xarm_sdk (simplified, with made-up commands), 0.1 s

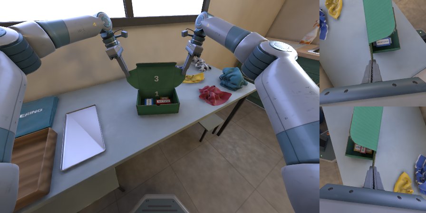R 784 -151 200, -3 26 -97, 100 9 -1, 2. L 756 199 201, 2 -26 -97, -100 -8 1, 2. Base. Head 0 43. Camera 140 0 507, 73 0 -68, 0 -100 0
right.set_servo_cartesian([784.0, -151.2, 200.0, -179.5, -14.9, 94.9])
right.set_gripper_position(12)
left.set_servo_cartesian([756.0, 198.9, 200.8, 179.7, -15.2, -85.3])
left.set_gripper_position(12)
base.move(0.0, 0.0, 0.0)
head.move(0.0, 42.9)

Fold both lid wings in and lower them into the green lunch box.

right.set_servo_cartesian([776.3, -149.9, 200.0, -179.9, -14.9, 87.5])
right.set_gripper_position(3)
left.set_servo_cartesian([749.1, 197.1, 199.6, 179.6, -15.2, -77.8])
left.set_gripper_position(0)
base.move(-0.1, 0.0, 0.0)
